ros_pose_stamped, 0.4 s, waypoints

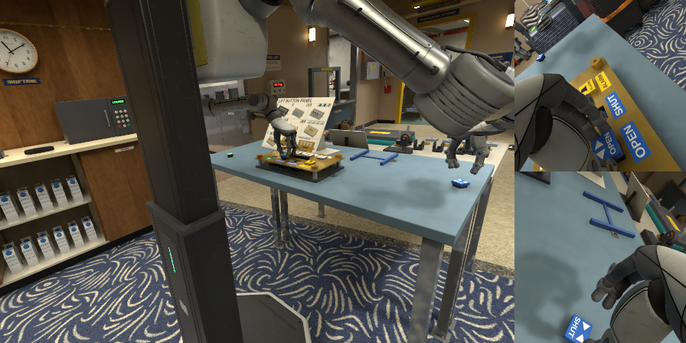R 546 -487 915, 0 0 -100, 56 83 0, 44, tips 14 21 134, 25 81 135, 7 81 135, -11 43 72. L 389 72 920, 0 0 -100, 1 100 0, 27, tips 15 -30 134, 26 -72 135, 7 -73 136, -11 -47 60. Base. Camera -355 -594 1196, 62 71 -33, 73 -68 -9
right_pose: {position: {x: 0.5465, y: -0.4870, z: 0.9153}, orientation: {x: -0.293, y: -0.956, z: -0.001, w: 0.001}}
right_gripper: {position: 0.0440}
right_thumb: {thumb_x: 0.0137, thumb_y: 0.0208, thumb_z: 0.1336}
right_index: {index_x: 0.0254, index_y: 0.0811, index_z: 0.1355}
right_middle: {middle_x: 0.0072, middle_y: 0.0809, middle_z: 0.1354}
right_ring: {ring_x: -0.0105, ring_y: 0.0434, ring_z: 0.0717}
left_pose: {position: {x: 0.3886, y: 0.0717, z: 0.9197}, orientation: {x: 0.007, y: 1.000, z: 0.000, w: 0.000}}
left_gripper: {position: 0.0267}
left_thumb: {thumb_x: 0.0151, thumb_y: -0.0298, thumb_z: 0.1341}
left_index: {index_x: 0.0257, index_y: -0.0725, index_z: 0.1355}
left_middle: {middle_x: 0.0070, middle_y: -0.0728, middle_z: 0.1355}
left_ring: {ring_x: -0.0108, ring_y: -0.0471, ring_z: 0.0602}
base: {forward: 0.0000, left: 0.0000, turn_left: 0.000}

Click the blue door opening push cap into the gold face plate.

right_pose: {position: {x: 0.5468, y: -0.4868, z: 0.9046}, orientation: {x: -0.293, y: -0.956, z: -0.001, w: 0.002}}
right_gripper: {position: 0.0439}
right_thumb: {thumb_x: 0.0141, thumb_y: 0.0205, thumb_z: 0.1337}
right_middle: {middle_x: 0.0071, middle_y: 0.0810, middle_z: 0.1353}
right_ring: {ring_x: -0.0106, ring_y: 0.0439, ring_z: 0.0713}
left_pose: {position: {x: 0.3885, y: 0.0718, z: 0.9196}, orientation: {x: 0.007, y: 1.000, z: 0.000, w: 0.000}}
left_gripper: {position: 0.0118}
left_thumb: {thumb_x: 0.0142, thumb_y: -0.0509, thumb_z: 0.1275}
left_index: {index_x: 0.0243, index_y: -0.0615, index_z: 0.1326}
left_middle: {middle_x: 0.0060, middle_y: -0.0628, middle_z: 0.1315}
left_ring: {ring_x: -0.0108, ring_y: -0.0465, ring_z: 0.0604}
